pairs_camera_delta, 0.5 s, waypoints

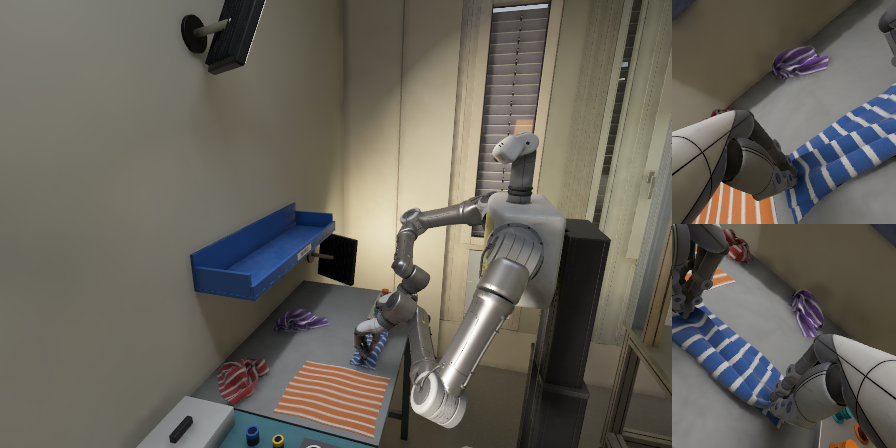R 194 395 1453, 1 96 28, -96 -7 26, 0, tips 17 41 135, 25 52 135, 7 54 136, -11 52 132. L 110 441 1293, 0 96 28, 93 10 -36, 0, tips 18 -45 134, 23 -55 136, 7 -51 136, -11 -52 131. Base. Camera 831, -1 -96 -28

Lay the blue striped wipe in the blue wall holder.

R: position x=-1 y=-3 z=-1 rotation rx=-0.2 ry=+0.1 rz=-0.4 thumb thumb_x=+3 thumb_y=+24 thumb_z=-9 index index_x=-3 index_y=-12 index_z=-5 middle middle_x=+0 middle_y=-9 middle_z=-5 ring ring_x=+0 ring_y=+0 ring_z=+0 | L: position x=+0 y=-3 z=-2 grip=+1 thumb thumb_x=+1 thumb_y=-3 thumb_z=-1 index index_x=+2 index_y=+0 index_z=-1 middle middle_x=+0 middle_y=-3 middle_z=-1 ring ring_x=+0 ring_y=-4 ring_z=+0 | base forward=+0 left=+0 turn_left=+0.0
